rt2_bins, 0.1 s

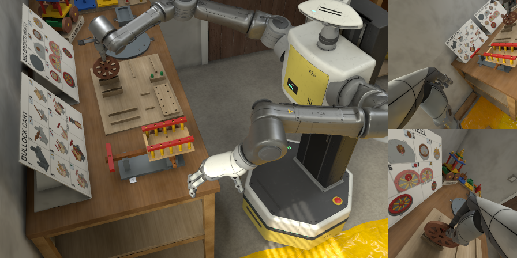R 725 -547 146, 0 0 -100, -18 -98 0, 0, tips 17 43 133, 17 60 135, 7 47 74, -11 43 65. L 688 320 293, 0 0 -100, -86 52 0, 104, tips 9 10 133, 25 -112 135, 7 -113 135, -11 -113 131. Base. Camera 996 826 1174, -29 -60 -74, -88 47 -3

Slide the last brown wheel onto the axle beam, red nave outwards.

0 129 132 142 128 128 133 254 128 128 128 128 128 128 128 128 128 128 128 128 128 128 128 128 128 128 0 128 128 128 128 128 128 128 128 128 128 128 128 128 128 128
